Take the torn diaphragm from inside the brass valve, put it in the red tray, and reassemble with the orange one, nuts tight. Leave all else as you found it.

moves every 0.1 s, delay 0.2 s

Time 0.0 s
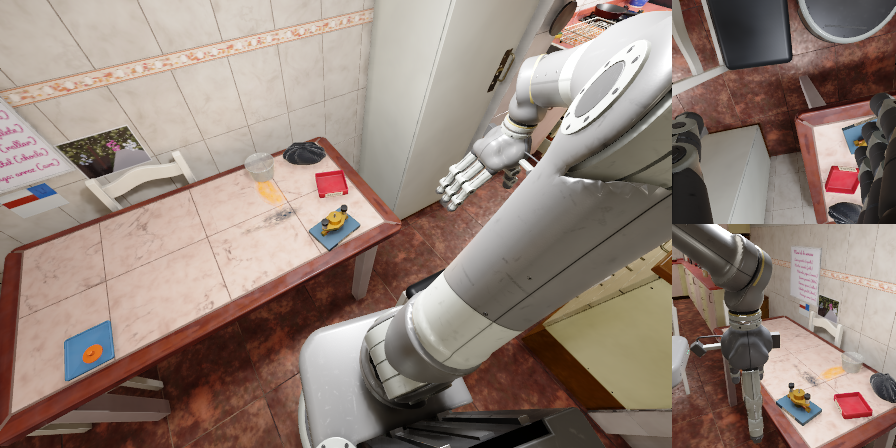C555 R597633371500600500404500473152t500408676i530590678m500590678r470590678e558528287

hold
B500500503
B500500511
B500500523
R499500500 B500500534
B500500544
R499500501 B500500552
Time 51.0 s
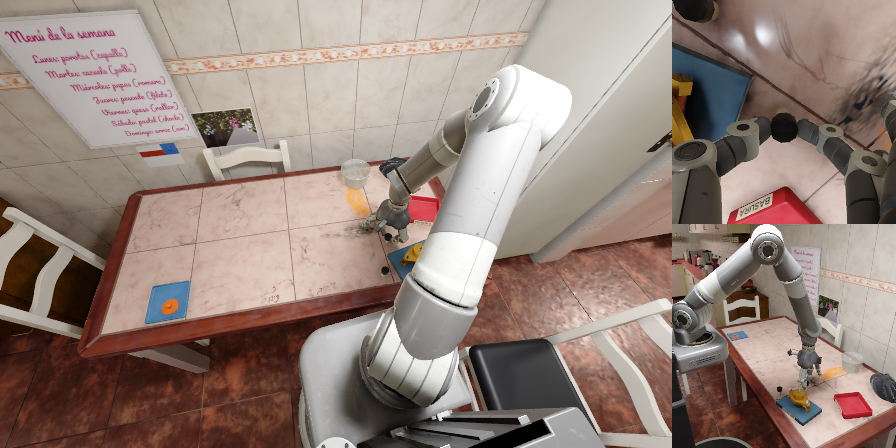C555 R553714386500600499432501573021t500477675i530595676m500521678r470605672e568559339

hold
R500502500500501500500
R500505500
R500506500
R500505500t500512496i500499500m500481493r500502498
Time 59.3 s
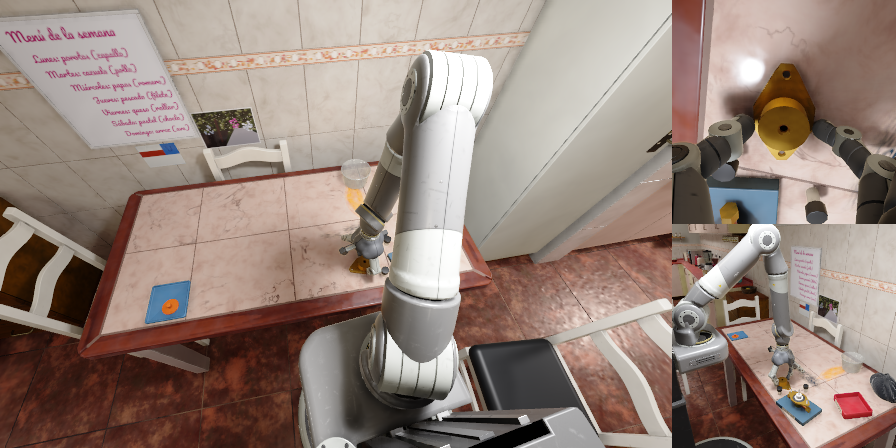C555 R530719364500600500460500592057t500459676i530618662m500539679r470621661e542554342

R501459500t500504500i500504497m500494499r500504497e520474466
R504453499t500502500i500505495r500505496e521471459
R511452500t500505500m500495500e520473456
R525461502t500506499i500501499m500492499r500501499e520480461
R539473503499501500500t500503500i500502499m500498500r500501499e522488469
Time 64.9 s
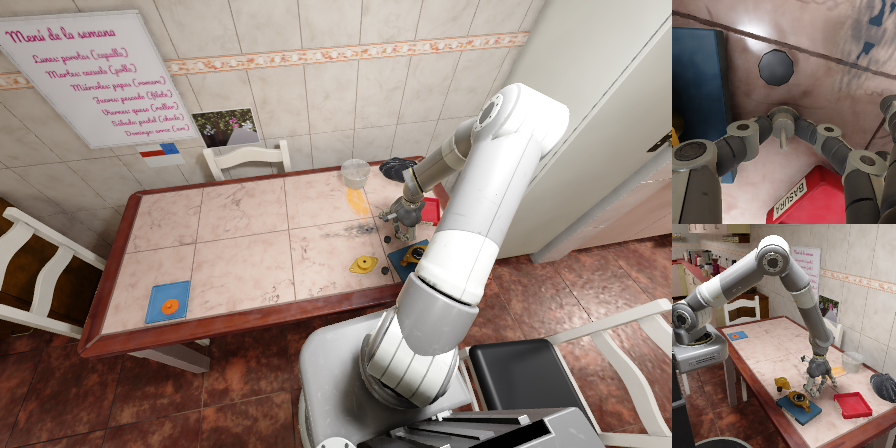C555 R566719394500600500462500592020t500476676i530599674m500520678r470608670e574567341

Rt500501500i500499501m500498500
R499501500500499500500t500499500i500496502m500501500
R500500500t500498500m500502500
R500500500t500496500m500503500
Rt500496500m500504500
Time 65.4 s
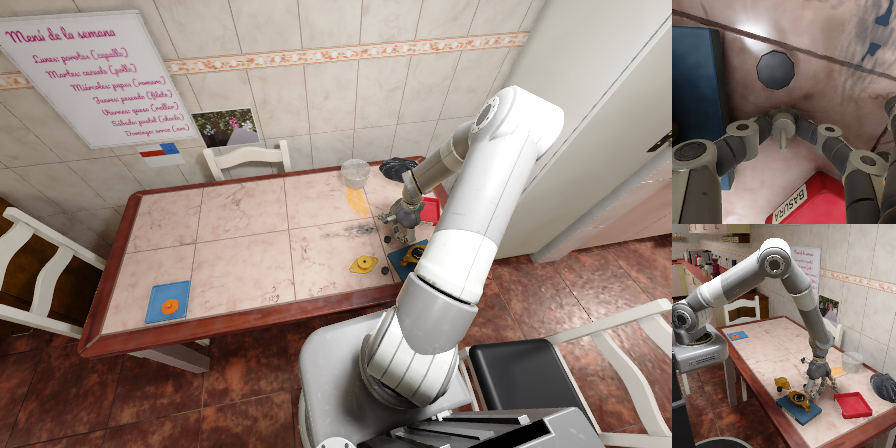C555 R566721394500600500461500592022t500476676i530601674m500521679r470607670e574568343

Ri500503498m500504500r500503499
Rt500499500i500514492r500509494
Ri500519488r500512491
R500499500i500518488r500506495
R500493500i500512491r500506496
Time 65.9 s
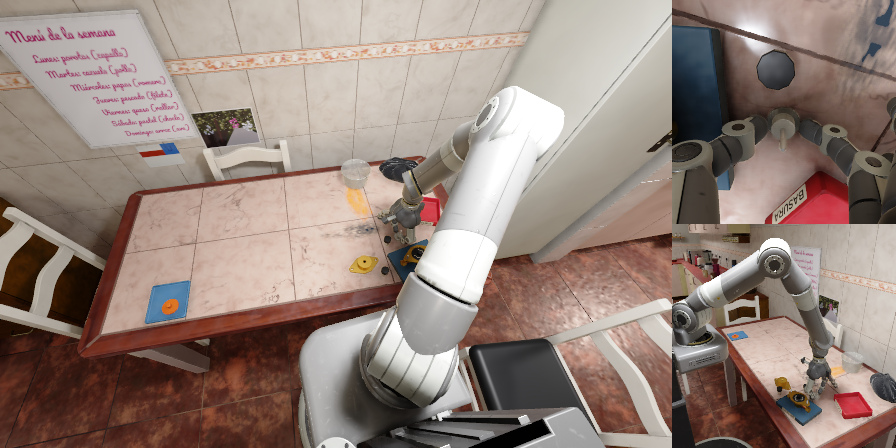C555 R566721394500600500461500592030t500472676i530607670m500526678r470613666e574568343

R500484500t500504500i500509493m500496500r500510491
R500472499t500503499i500504496m500495498r500509492
R502463496t500503500i500503497m500496500r500507494
R506460486t500502500i500500499m500496499r500503498
R510463475t500505499i500496504m500493498r500496503
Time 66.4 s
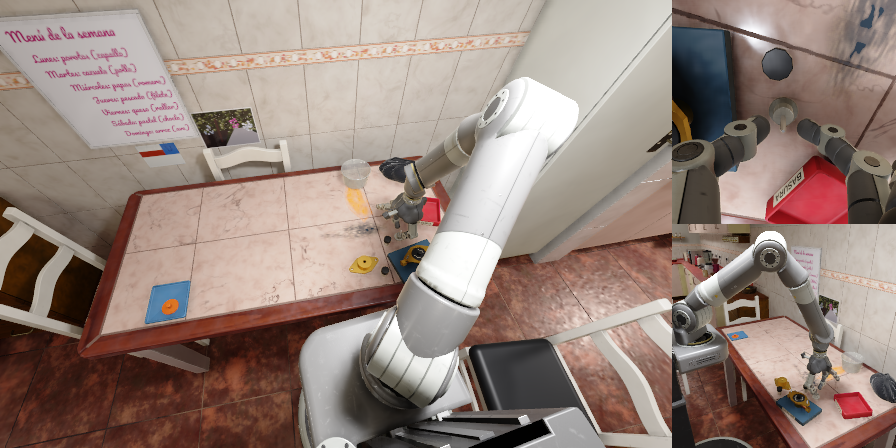C555 R566712394500600500461500592025t500474676i530623658m500522678r470622659e574563339

R515476465t500501500i500501500m500498500r500499500
R518489457500501500500m500502501r500501498
R518497457r500503497e508486473
R517501462r500503497
R511507474
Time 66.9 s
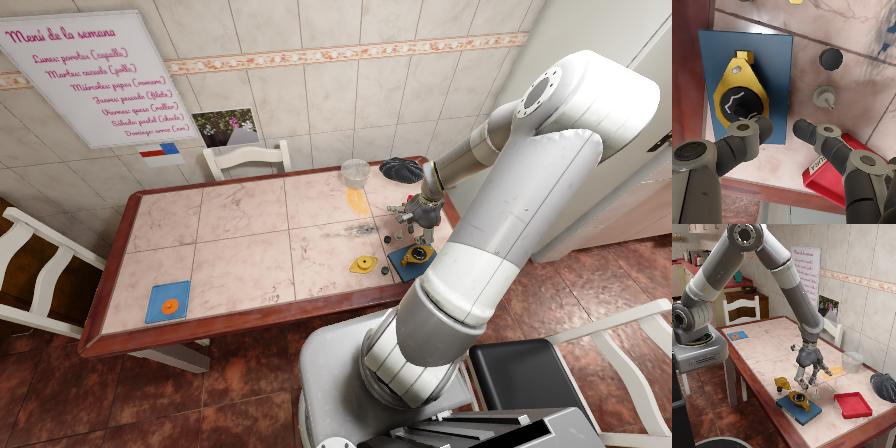C555 R573698377500600501461499592019t500477675i530624658m500520678r470619662e574548322

R505511487r500503497
R502508496i500502498
R500503499r500505496
hold
R500500500
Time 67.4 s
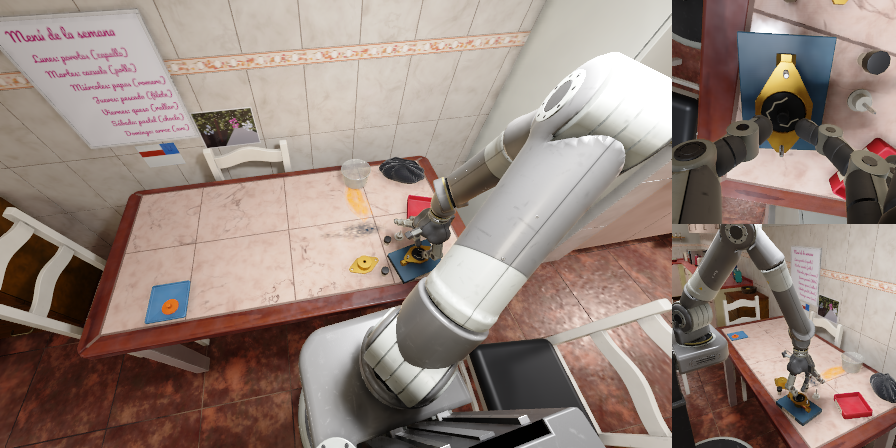C555 R578702367500600500461500592021t500476675i530623658m500521678r470616665e577547317

Rr500505496
R500505500500501500500r500505496
R500509499500502500500
R500511500
R500510501t500503500i500502498m500496500
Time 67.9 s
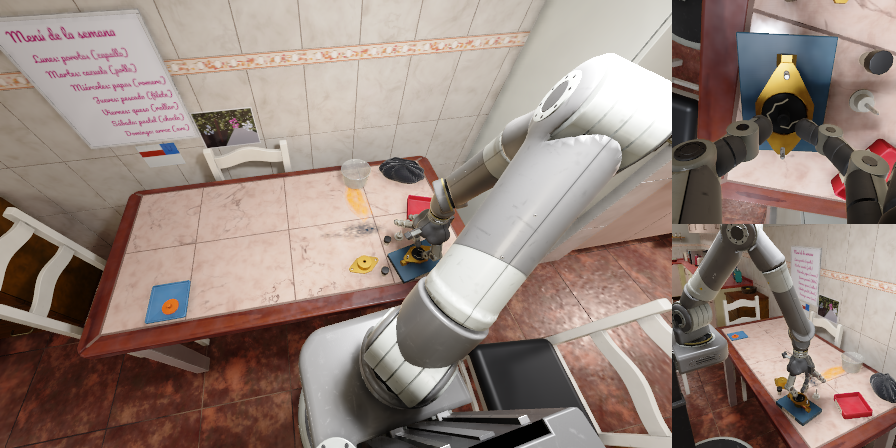C555 R578703367500600500463500593021t500476675i530623659m500521678r470623658e577547318

R500507500500499500500t500504500m500495500
Rm500495500
R500500500500499500500t500504500m500495500
Rt500504500m500495500
Rm500499500
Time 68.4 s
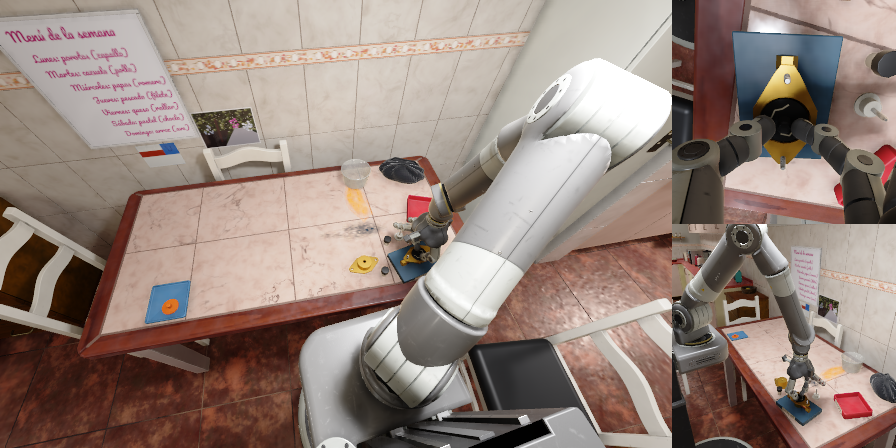C555 R578707367500600500462500593014t500480675i530622659m500517678r470623659e578550321

Rt500501500m500498499
Rt500503499i500501499m500494497r500500499
Rt500505498i500497502m500489496r500496503
R500499500t500506497i500493506m500487495r500492506
R500493500i500492506r500493506
R501486502t500507498i500494505r500495504
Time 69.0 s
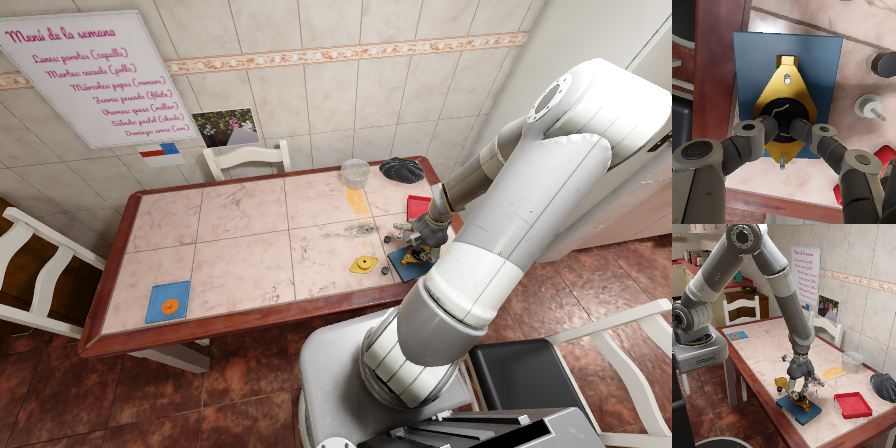C555 R578707367500600500462500592010t500482675i530618663m500515678r470617663e578550321

R503481512500497500500i500495503m500489496r500498502
R506480525500493500500t500507498i500494504r500497502
R510487540500490500500i500494504
R512496549500488500500i500493504
R513500553500487500500
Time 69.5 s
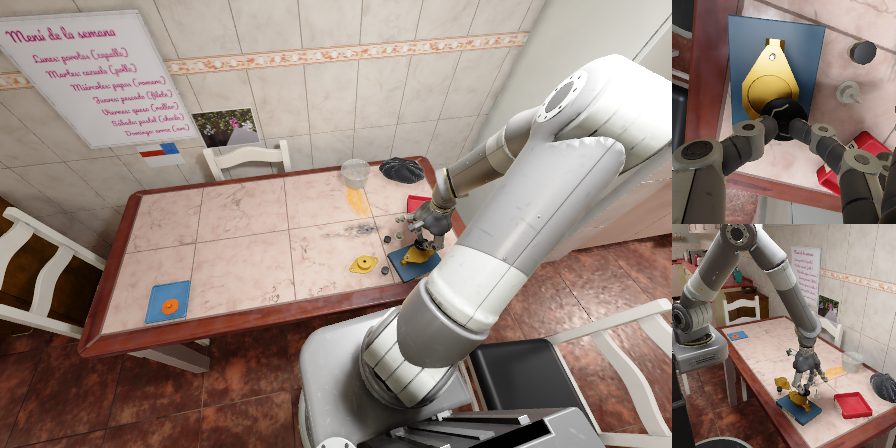C555 R580698375500600500455500589009t500482676i530608670m500514678r470608670e578547318

R513501553500487500500
R513500552500487500500t500507497i500497501
R512500552501487500500i500496502e510531523
R512501552501487500500
R513505550501487499500i500496502
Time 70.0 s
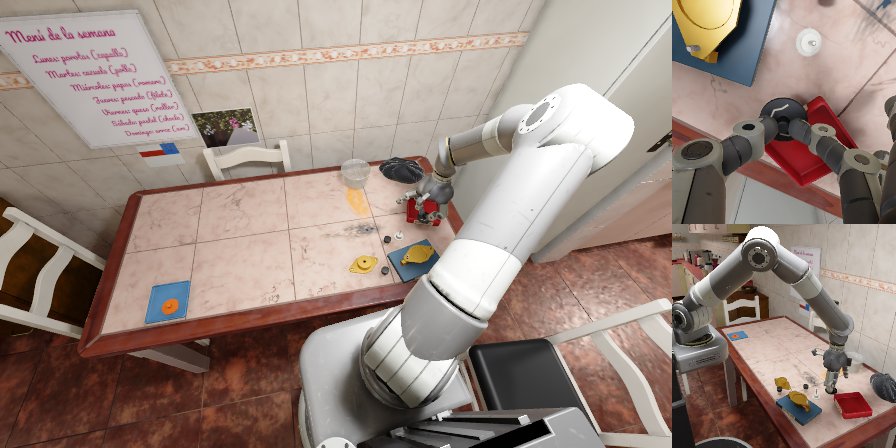C555 R587698404500600499434500575009t500482676i530601674m500514678r470606672e584561329

R510517541501490499500
R507529529501493500500
R504529515501496499500
R502521505i500498500r500502499
R500510500
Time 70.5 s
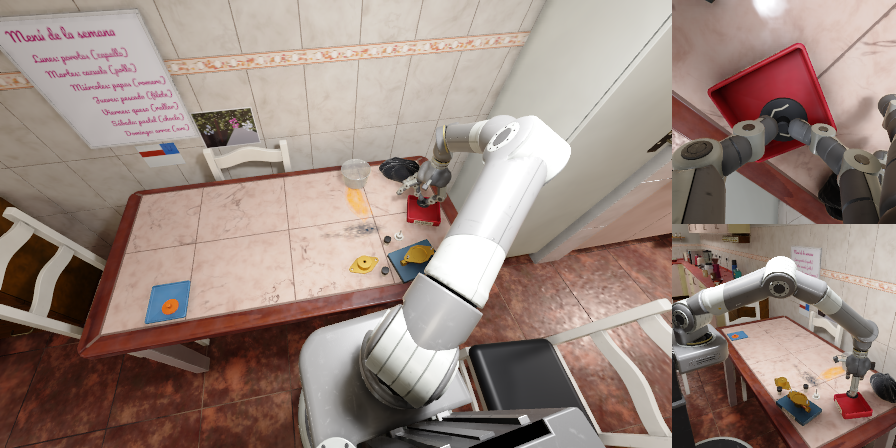C555 R592707425499600499421500561009t500482675i530597676m500514678r470606672e586582343

R500503499501500500500
hold
hold
R500506500
R500512500
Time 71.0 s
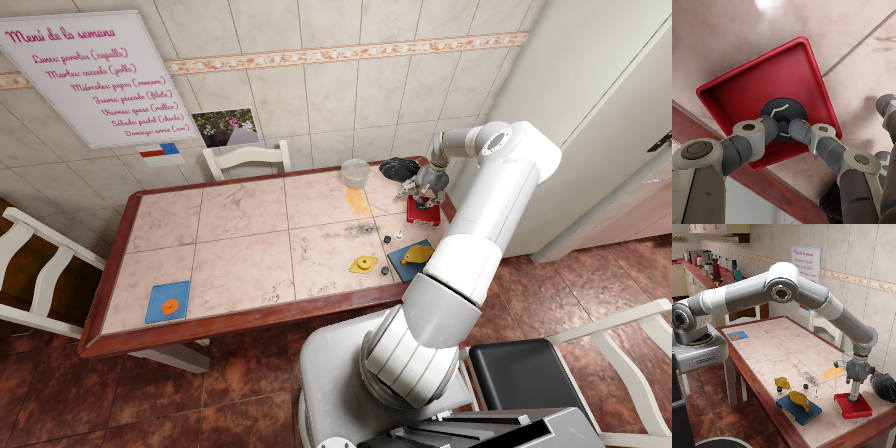C555 R592711426500600500421500561009t500482675i530595676m500514678r470608670e586586345

R500515500
R500515500
R500513499
R500509500t500505498m500492497
Rt500502499m500497499
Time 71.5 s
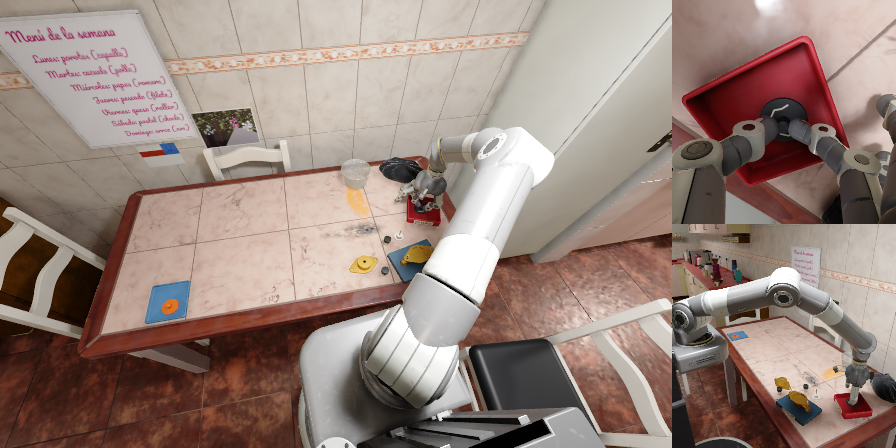C555 R592718426500600499421500561009t500482675i530595676m500514678r470608670e586590347

R500500500500499500500t500499500m500501500
Rt500498500m500502500
R500500500500499500500t500497500m500503500
Rt500496500m500503500
Ri500502499m500503500r500501499
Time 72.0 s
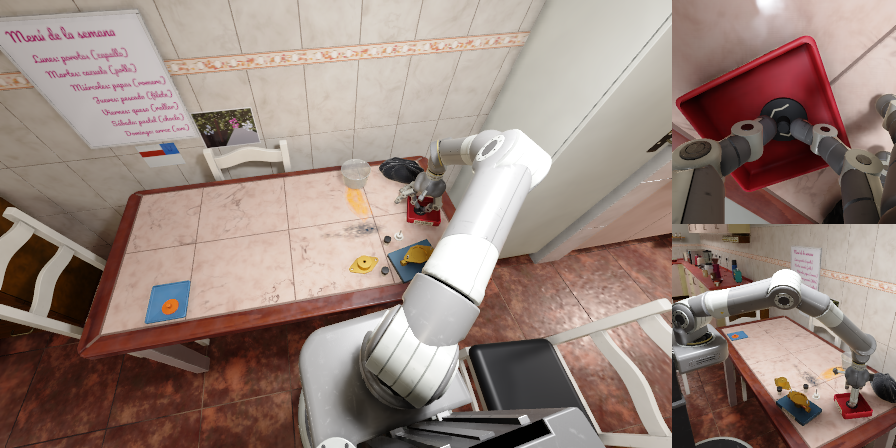C555 R592720426500600500420500560013t500480675i530595676m500516678r470608670e586591348

Rt500498500i500514493m500503500r500509494
Ri500517491r500513490
R500499499i500521488
R500492499m500501500
R500482500t500499500i500510493m500501500r500505496
R496469499i500506495r500504497e500480491
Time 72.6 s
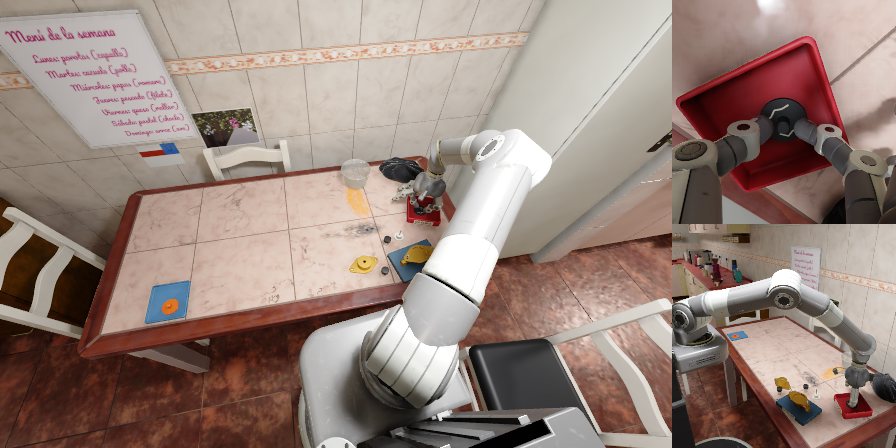C555 R592719426500600500420500560020t500477676i530611667m500520678r470618663e587591347

R490461495500501500500i500505495r500503497
R477463489500502500500r500502498
R462472483500503500500i500503497
R453485480500503500500i500503497r500505496
R450495478499503500500i500503497
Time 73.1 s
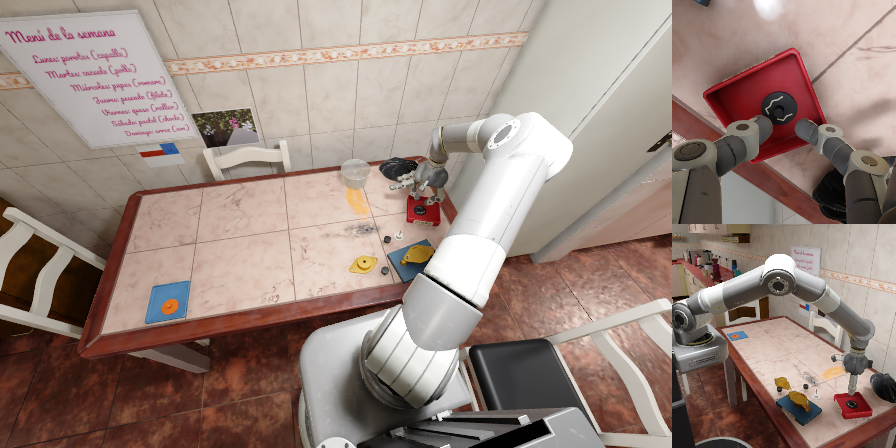C555 R587703424500600500421500561021t500476676i530621661m500521678r470621660e584578342

R450500477499503500500i500503497r500502498e483482498
R450501478499503501500i500503497e483484498
R450500478499504501500i500506494e479485499
R450500478500504500500e477485499
R450500477500503500500
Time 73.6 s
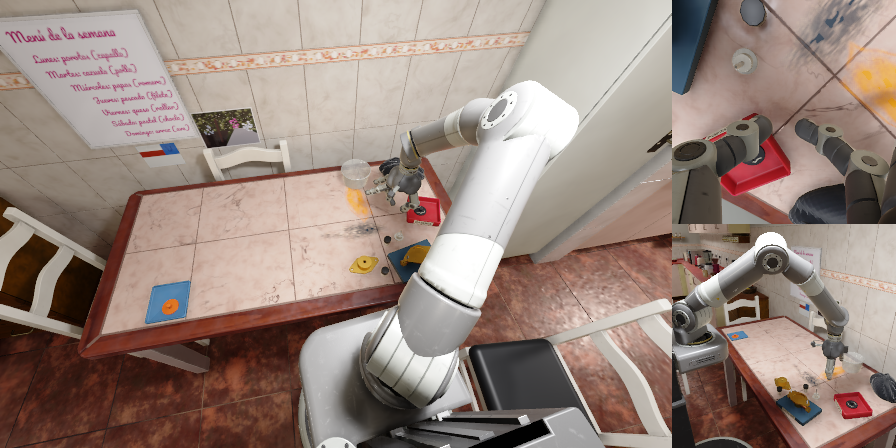C555 R560700412500600500425500566021t500476676i530618662m500521678r470625657e574564340

R450500477499503501500
R450500478499503501500
R450500478500503500500i500506495
R450500477500503500500i500503497
R450499477500503501500i500503497
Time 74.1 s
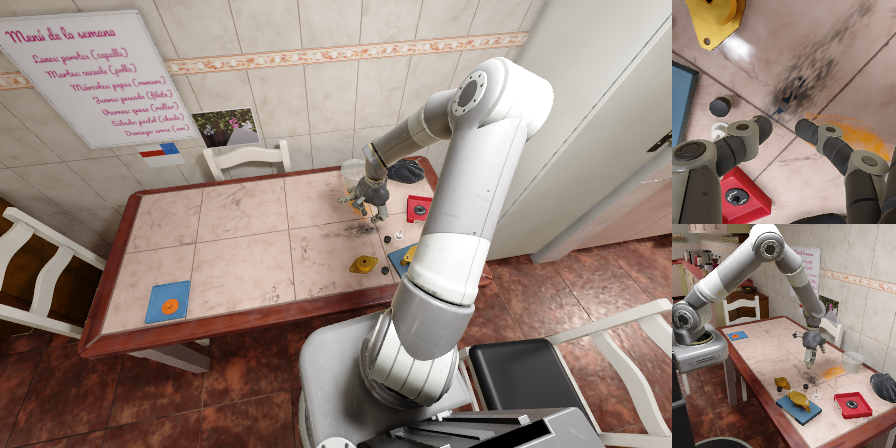C555 R532700399500600500429500571021t500476676i530619662m500521678r470624657e560557339

R450500478500503501500i500503497e474495501
R450500478500504500500e473497501
R450500477499504500500e470497501
R450500477499503500500e469497500
R450500477500503501500
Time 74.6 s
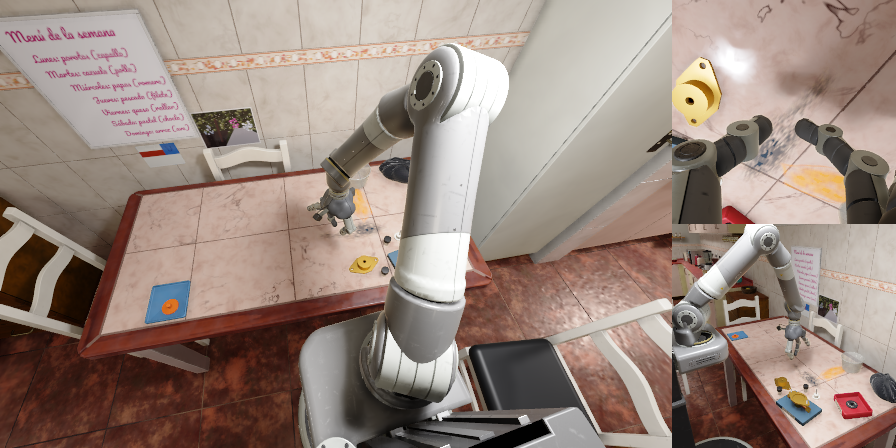C555 R504700386500600500435500576022t500476676i530624658m500521678r470624657e543552340

R450500478500503501500
R450499478500503500500
R450500478500503500500
R450500477500503500500
R451500477500503501500
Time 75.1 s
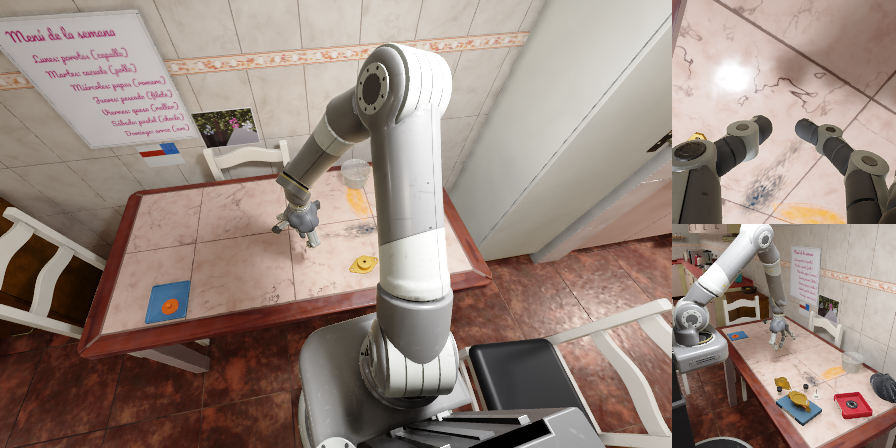C555 R476699374500600500440500580022t500476676i530624657m500521678r470624657e524552339

R450500478500504501500e472506498
R450500478500504500500
R450500478500503500500
R450500477500503501500
R451499477500503501500
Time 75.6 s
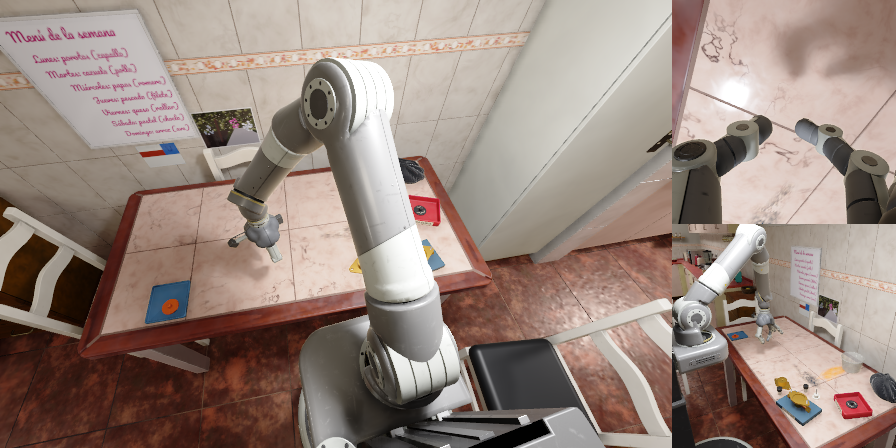C555 R448700361501600500446500584021t500476676i530624657m500521678r470624657e506555337

R451499478500503501500
R450500478500503501500
R450500477500503500500e470516492
R450500477500503500500
R450500478500503501500
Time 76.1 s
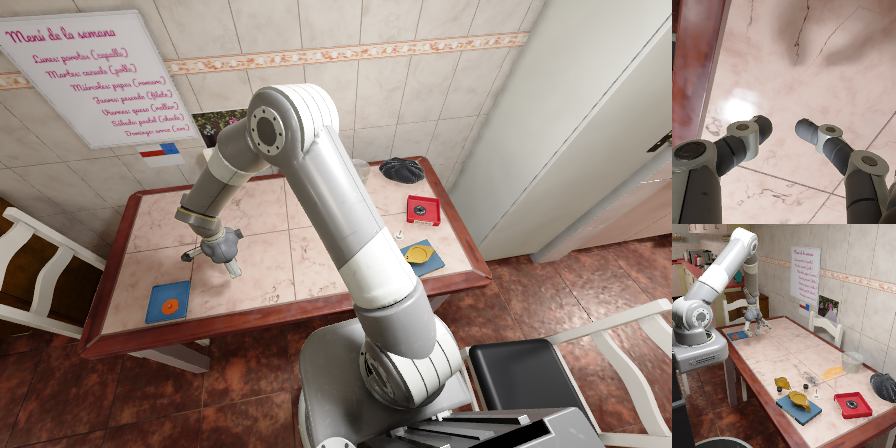C555 R420700348500600500451500587022t500476676i530624657m500521678r470624657e488561332

R450500478500504501500
R450500477501504501500
R451500478501503501500
R451500478500503501500
R455506480500503501500
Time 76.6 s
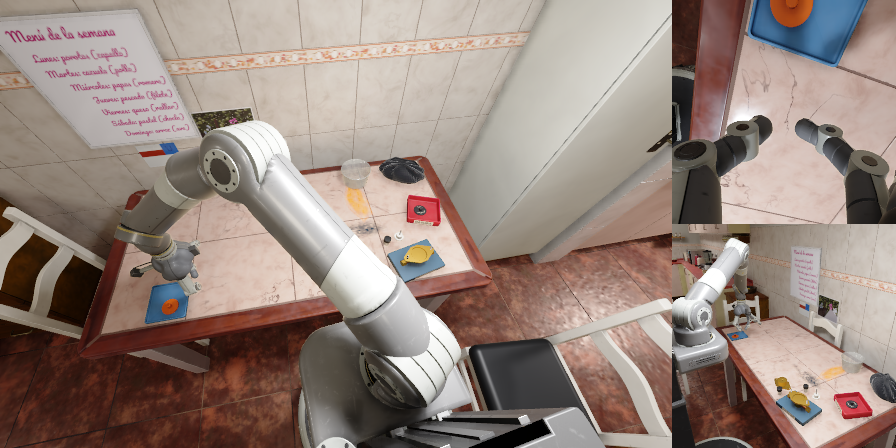C555 R392700335501600500457501590022t500476676i530624657m500521678r470624657e470571325

R462512483500502500500e476531487
R477516489
R491517496501501501500
R499510500
R500503501500500501500
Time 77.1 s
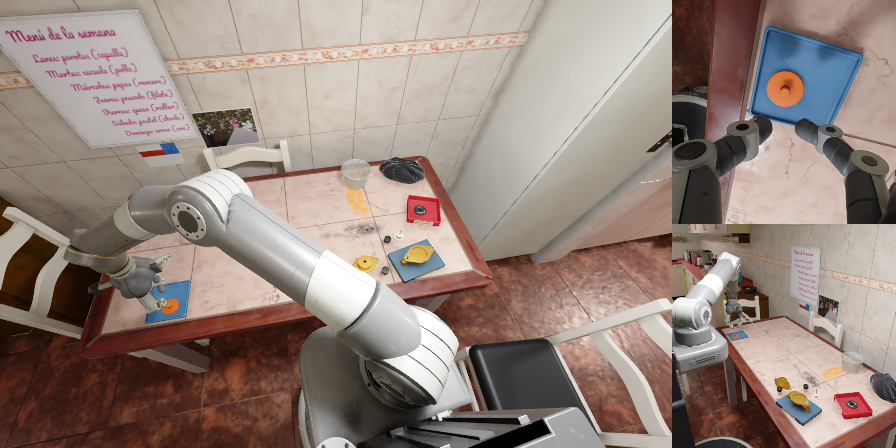C555 R370704325501600499461501592022t500476676i530624657m500521678r470624657e456587317

hold
R501500500
hold
R500500500
R496502498500501500500
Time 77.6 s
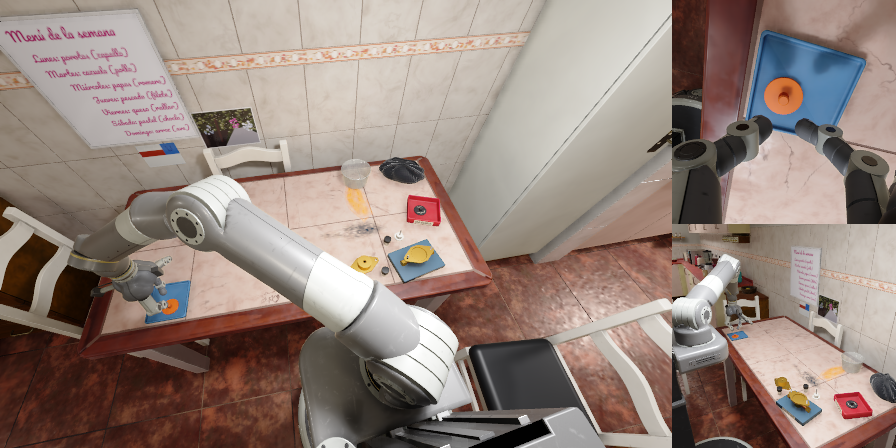C555 R369707325500600500462500592022t500476676i530624657m500521678r470624657e455589317

R493504496
R495508497500501500500
R498511499
R500513500
R500514500
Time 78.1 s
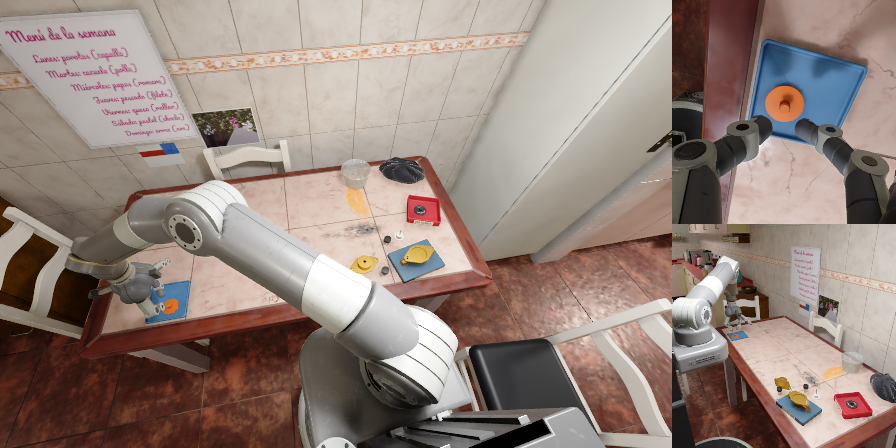C555 R367709324500600500463500593022t500476676i530624657m500521678r470624657e453591316

R500513500
R500513500
R500512500
R500510500t500504500m500496500
R500506500500499500500m500495500
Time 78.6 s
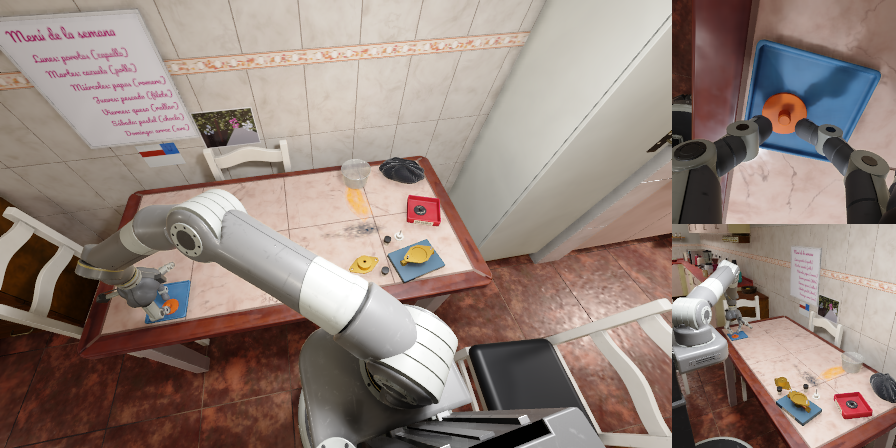C555 R367717324500600500463500593022t500476676i530624657m500521678r470624657e451597316

Rt500504500m500495500
R500499500500499500500t500504500m500495500
Rt500504500m500495500
Rt500504500m500495500
Rt500501499i500499501m500496498
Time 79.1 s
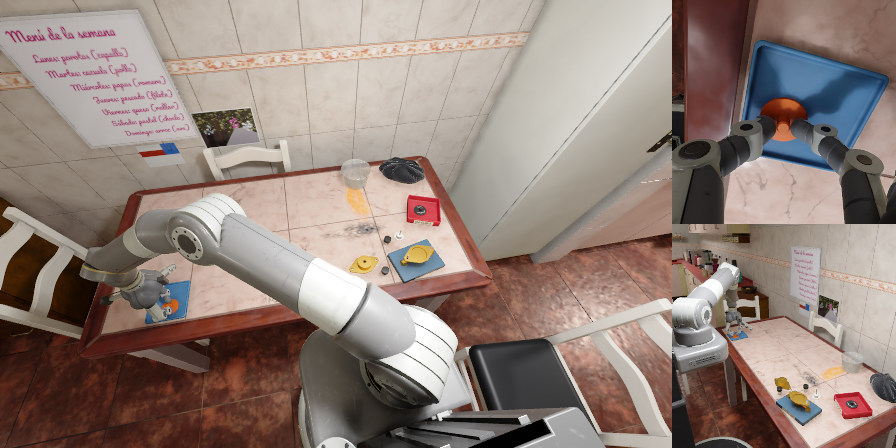C555 R367720324501600500462500592013t500480676i530624657m500516678r470624657e451599315

Rt500504498i500495504m500492496r500495504
Rt500507497i500493506m500488495r500493506
R501499500i500492506m500490495r500493506
R501492500t500508497i500492506m500489496r500492506
R500481500i500492506r500492506
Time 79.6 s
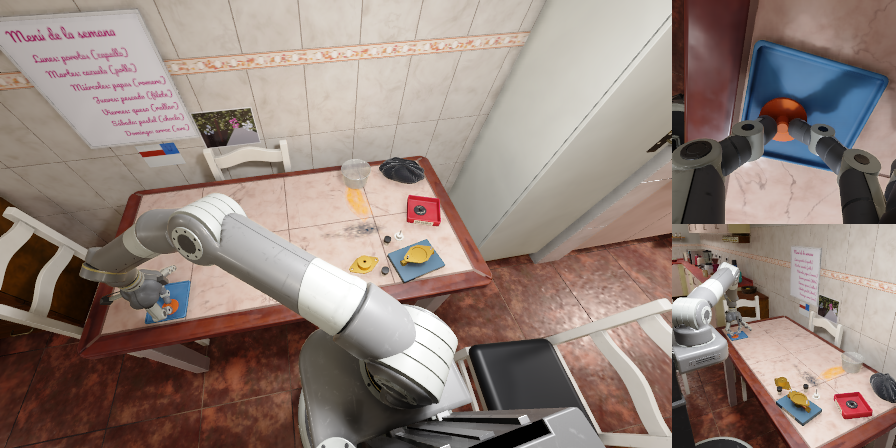C555 R367720324501600500462500592009t500481676i530620661m500514678r470620661e451599315

R502467500i500492505m500490496r500492506
R506458501i500492505r500492505
R518457503500500500500i500492505r500492505e520462508
R532464506i500492505r500493504
R544477510i500492505r500492504
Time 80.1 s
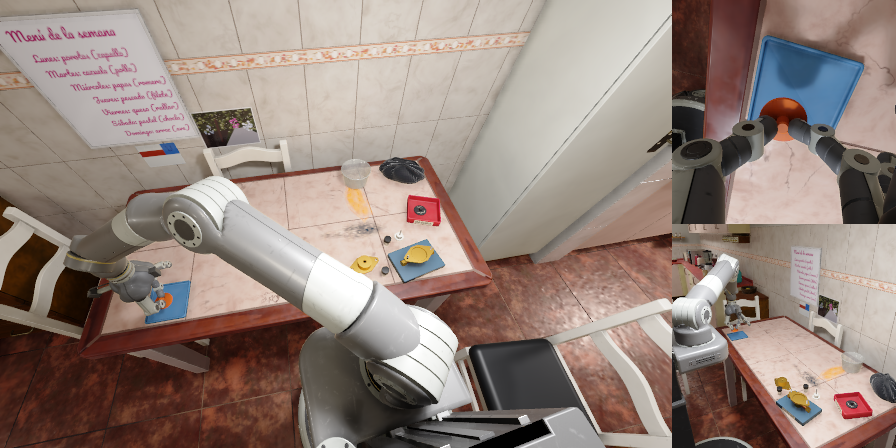C555 R369704325500600500462500592009t500482675i530608669m500514678r470608670e454589316

R551491511i500491504
R554498511r500494503
R554500511i500495502r500494503
R554500511
R554500510
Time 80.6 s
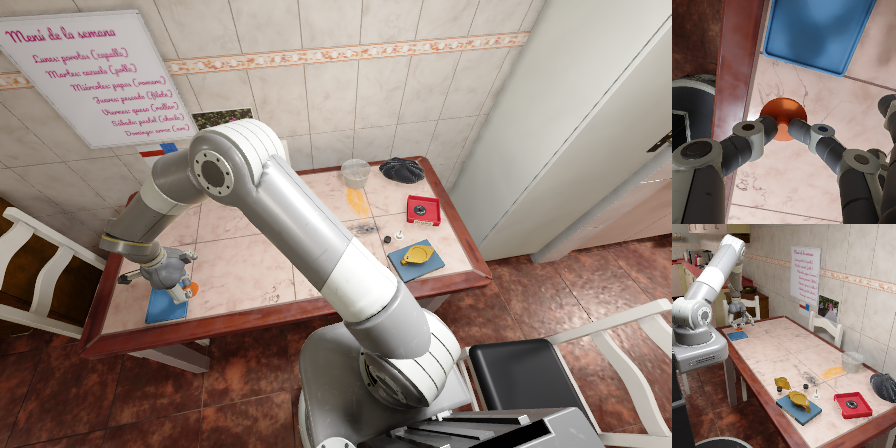C555 R395696330499600500462500592009t500482675i530596675m500514678r470598675e471567322

R553500511e532480507
R553500511
R554500511
R554500510
R553500510
